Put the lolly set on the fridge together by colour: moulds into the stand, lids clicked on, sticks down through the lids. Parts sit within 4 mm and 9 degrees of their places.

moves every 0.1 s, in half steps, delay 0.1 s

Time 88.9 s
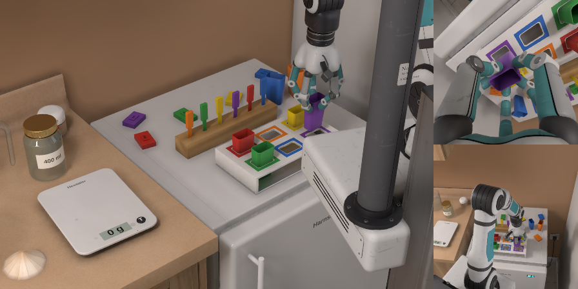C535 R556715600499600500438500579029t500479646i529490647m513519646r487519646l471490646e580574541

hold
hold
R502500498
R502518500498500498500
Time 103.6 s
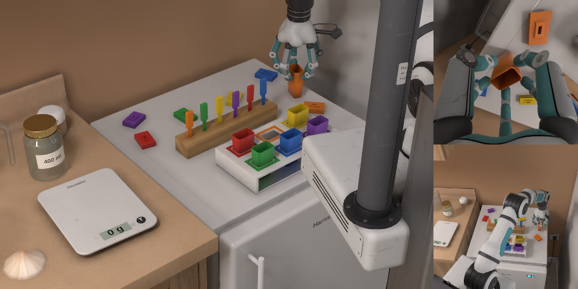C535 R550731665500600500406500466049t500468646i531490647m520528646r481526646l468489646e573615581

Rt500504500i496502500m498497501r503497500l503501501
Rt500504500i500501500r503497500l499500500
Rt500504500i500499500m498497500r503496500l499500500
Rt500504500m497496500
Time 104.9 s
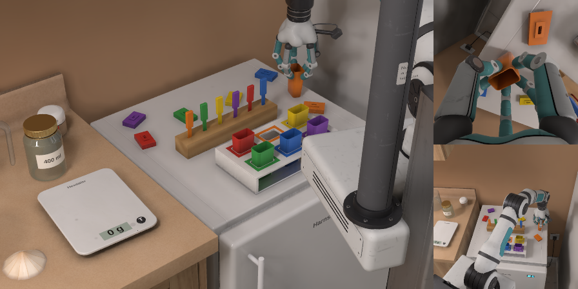C535 R550731665500600500406500466028t500478646i528491646m513519646r488518646l469490646e573615581

R502486498r507488493
R499466486500508500500m494489494
R490436459500522500500
R479424431502538500500
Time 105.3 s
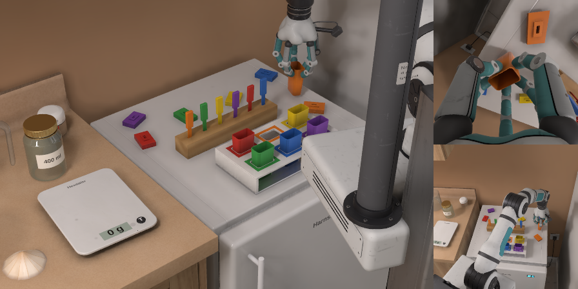C535 R550727663500600500404500471028t500478647i528491646m513518646r489518646l470491646e573608577

R473432407502550502500
R467450392498558502500
R467462388498564500500t500511494i485503494r506487494l514503495
R466470386498564500500
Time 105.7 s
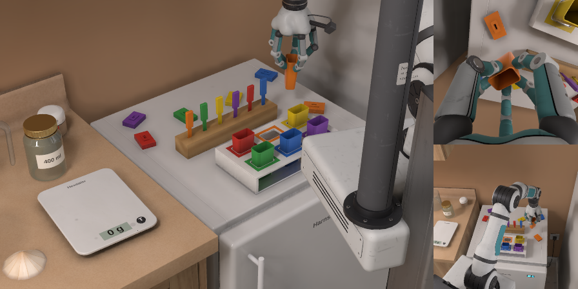C535 R543714643500600501400500509027t500478647i528491646m513518646r489518646l470491646e572590562

R466474382498564500500
R466480382498566500500
R466488382498566502500
R467504392498560502500i485502494m495489494r505488494l514503494
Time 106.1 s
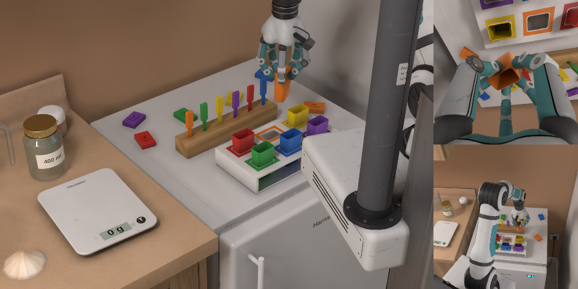C535 R535709618500600501416500554027t500478646i528491646m513518646r488517646l470490646e571579547

R472520409498552500500
R481532437498536500500
R492534468500518502500
R501526488500506502500
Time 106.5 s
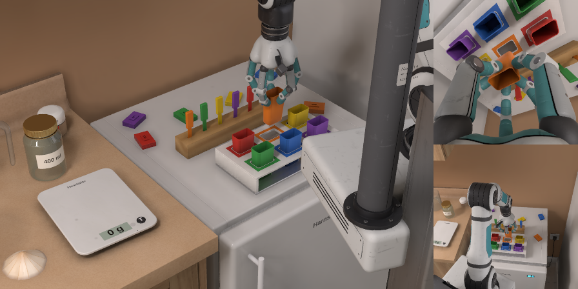C535 R530714601500600500438500578028t500478646i528490646m513518646r488517646l470490646e569578543

hold
hold
hold
hold
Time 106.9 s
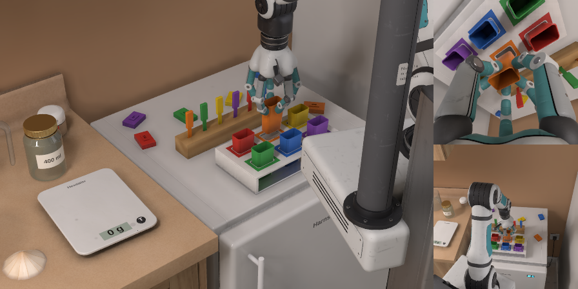C535 R530716601500600501439499579028t500478646i528490646m513518646r488517646l470490646e568578543

R500518500496498496500m496490495r504488494l515502494
R496538500494496494500
R496550502
R500552500
